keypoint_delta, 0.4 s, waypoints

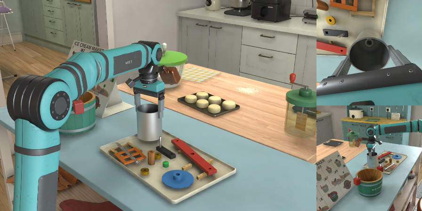R -41 572 1332, 0 100 0, -81 0 58, 94. Camera 691, 0 38 92, 100 1 0

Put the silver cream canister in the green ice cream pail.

R463422537493500505509500493
